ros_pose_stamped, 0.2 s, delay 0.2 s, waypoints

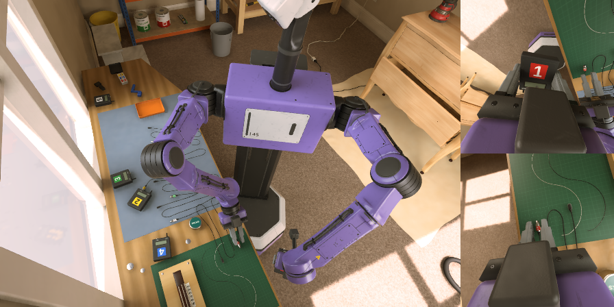R 401 -71 819, 60 30 -74, 46 -89 1, 18. L 485 95 894, -25 5 -97, -18 -98 0, 64. Base. Camera 724 -116 1860, -57 -2 -82, -10 99 5
right_pose: {position: {x: 0.4010, y: -0.0712, z: 0.8195}, orientation: {x: -0.907, y: -0.222, z: -0.348, w: 0.082}}
right_gripper: {position: 0.0176}
left_pose: {position: {x: 0.4851, y: 0.0948, z: 0.8942}, orientation: {x: -0.988, y: 0.090, z: 0.128, w: 0.013}}
left_gripper: {position: 0.0643}
base: {forward: 0.0000, left: 0.0000, turn_left: 0.000}

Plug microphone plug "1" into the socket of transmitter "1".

right_pose: {position: {x: 0.3999, y: -0.0712, z: 0.8000}, orientation: {x: -0.866, y: -0.212, z: -0.440, w: 0.106}}
left_pose: {position: {x: 0.4847, y: 0.0942, z: 0.8941}, orientation: {x: -0.988, y: 0.090, z: 0.128, w: 0.013}}
left_gripper: {position: 0.0545}
base: {forward: -0.0001, left: 0.0000, turn_left: 0.001}
